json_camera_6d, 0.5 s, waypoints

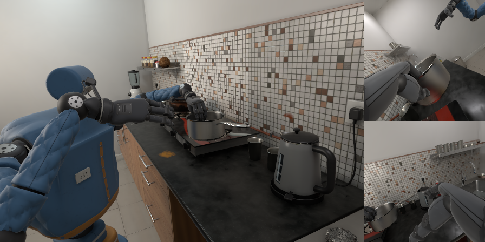R -88 -12 699, 39 30 87, 92 -19 -35, 96, tips 17 -13 122, 29 106 124, 6 107 125, -18 107 121. L 78 -6 1145, 23 96 -16, -28 23 93, 0, tips 16 -39 123, 24 -53 124, 6 -53 124, -14 -61 121. Camera 525, -8 -96 -28
{"right": {"position": [-0.088, -0.012, 0.699], "rotation": [-0.066, -0.935, 0.349, 0.918, -0.194, -0.346], "gripper": 0.096, "thumb": [0.017, -0.013, 0.122], "index": [0.029, 0.106, 0.124], "middle": [0.006, 0.107, 0.125], "ring": [-0.018, 0.107, 0.121]}, "left": {"position": [0.078, -0.006, 1.145], "rotation": [-0.931, 0.169, -0.323, -0.283, 0.225, 0.932], "gripper": 0.000, "thumb": [0.016, -0.039, 0.123], "index": [0.024, -0.053, 0.124], "middle": [0.006, -0.053, 0.124], "ring": [-0.014, -0.061, 0.121]}}

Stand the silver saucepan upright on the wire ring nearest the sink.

{"right": {"position": [-0.089, -0.013, 0.699], "rotation": [-0.067, -0.935, 0.349, 0.918, -0.195, -0.346], "gripper": 0.096, "thumb": [0.017, -0.013, 0.122], "index": [0.029, 0.106, 0.124], "middle": [0.006, 0.107, 0.125], "ring": [-0.018, 0.107, 0.121]}, "left": {"position": [0.096, -0.041, 1.263], "rotation": [-0.773, 0.230, -0.591, -0.524, 0.294, 0.799], "gripper": 0.000, "thumb": [0.021, -0.072, 0.106], "index": [0.023, -0.036, 0.116], "middle": [0.006, -0.046, 0.120], "ring": [-0.013, -0.055, 0.119]}}
